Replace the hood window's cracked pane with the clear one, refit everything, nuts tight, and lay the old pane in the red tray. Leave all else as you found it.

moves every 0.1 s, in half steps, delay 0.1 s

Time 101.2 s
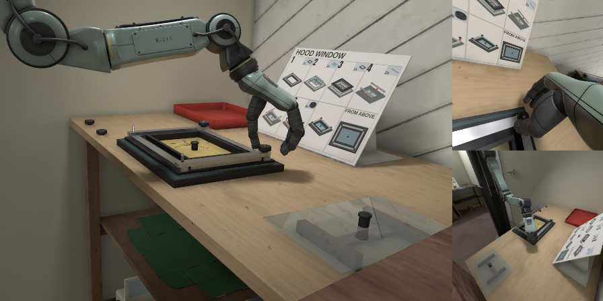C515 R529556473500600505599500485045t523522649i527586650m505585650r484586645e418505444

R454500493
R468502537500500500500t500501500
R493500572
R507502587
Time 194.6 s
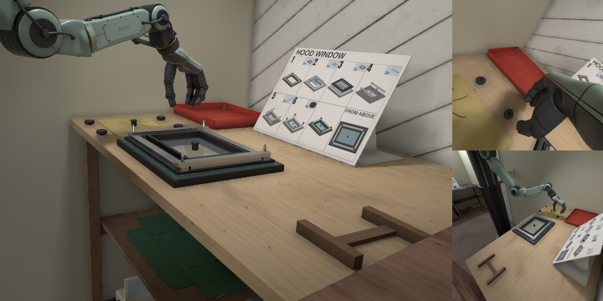C515 R469549566500600500568500573047t519523648i527589650m505589650r484590645e401503473

R495550510
R500534502
R500516498
hold
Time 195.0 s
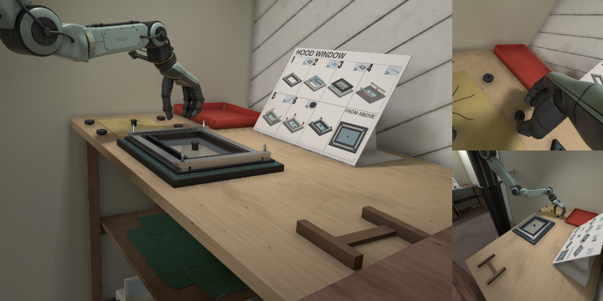C515 R467560570500600500567500574047t519523648i527589650m505589650r484589645e401502474

R500500498
hold
hold
hold
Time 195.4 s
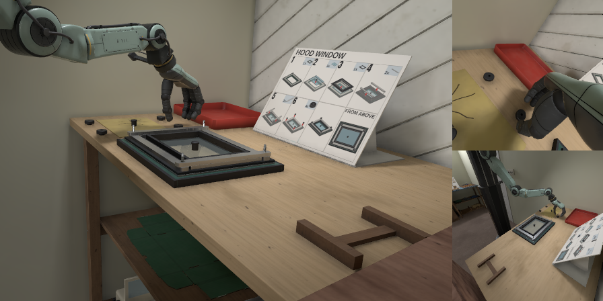C515 R467560569500600501568500574047t519523648i527589650m505589650r484589645e400502474

R502500500
hold
R502500500
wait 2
R500512500t500501500i500498500m500499500r500499500
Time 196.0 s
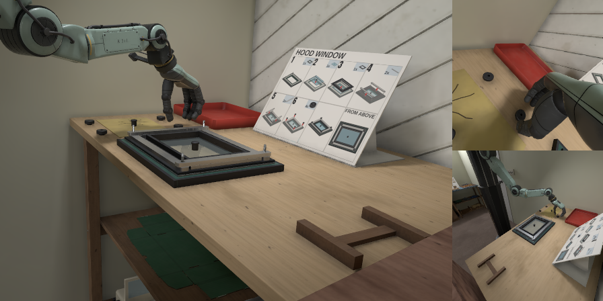C515 R468560569500600500568500574047t519523648i527589650m505589650r484589645e401502474

R500526500t500504500i500495500m500496500r500495500
R498532498t500505500i500495500m500495500
R500528500i500494500m500495500r500495500
R500516500t500504500i500494500m500495500r500495500
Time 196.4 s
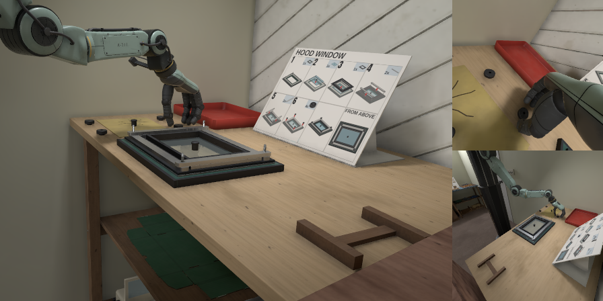C515 R468564569500600500567500574040t520526648i527585650m505586650r484586645e401502474

Rt500503500i500494500m500495500r500495500
Rt500503500i500494500m500495500r500495500
Rt500504500i500494500m500495500r500495500
Rt500504500i500494500m500495500r500495500
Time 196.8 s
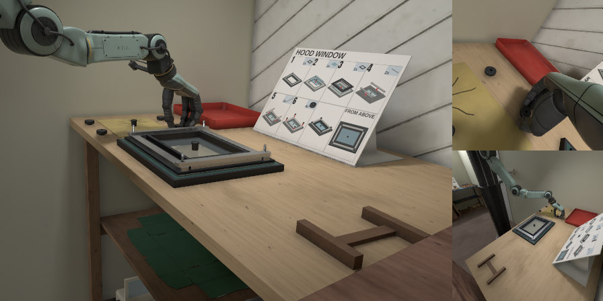C515 R468566569500600501568500574028t520531649i527577650m505579650r484579645e401502474

Rt500504500i500494500m500495500r500495500
R498502498498500500500t500499500i500499499m500495500r500495500
R498500498m500495500r500495500
R500486500t500504499i500495499m500500499r500494500
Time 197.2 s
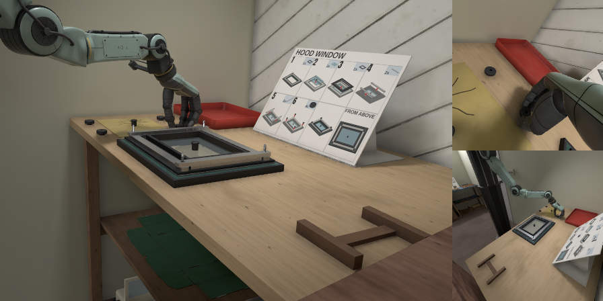C515 R468566569500600500568500574024t519531649i527575651m505574650r484573645e401502474

R500468500t501510498i500493499
R503440492t500508499i500494500m500501500
R502420480t500506499i500496499
R506424456500498500500i500495499m500499500
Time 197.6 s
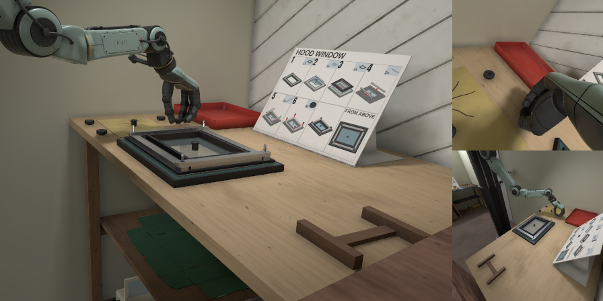C515 R468559569500600500568500574023t519532649i527574651m505574650r484568645e400503473

R509442433500496502500t501506499i500494498m500498499
R511466415500494502500t501507499
R514486403498492500500
R515498397498492502500t501509498i499494498
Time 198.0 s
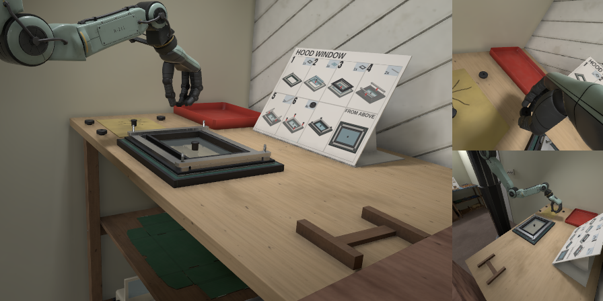C515 R470546552501600501565499576022t519532649i528573651m505574650r484567645e398509461

R514500399498494502500i499493498
R514500399498494500500t502509498
R512502399498494500500
R512502399500494502500
